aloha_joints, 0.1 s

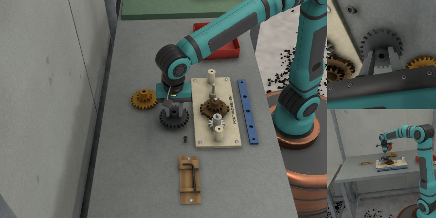R joints -35 4 102 0 74 118, 575 363 47, 0 0 -100, 99 13 0, 32. Camera 469 1198 971, 11 -67 -73, -99 -13 -4
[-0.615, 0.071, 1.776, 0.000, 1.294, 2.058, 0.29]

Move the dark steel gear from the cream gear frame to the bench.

[-0.615, 0.073, 1.793, 0.000, 1.276, 2.058, 0.00]
